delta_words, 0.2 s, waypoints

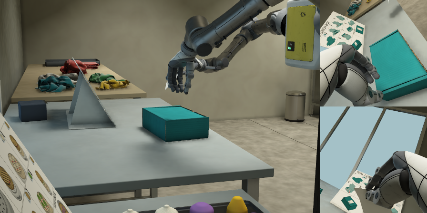R 102 206 2079, -58 53 -62, -49 -83 -26, 0, tips 17 43 134, 25 57 135, 7 55 134, -11 51 131. L 80 209 1500, 0 100 0, 52 0 -86, 24, tips 15 -31 134, 24 -70 135, 7 -71 135, -12 -71 131. Base. Camera 1182, 0 18 98, 100 0 0

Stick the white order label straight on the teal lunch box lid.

R left 5 up 1 near 54 tipnear 2 ccw 3 tipright 2t498506498i500497499m499497498r500501501 L right 0t500500500i500500500m500500500r500499500
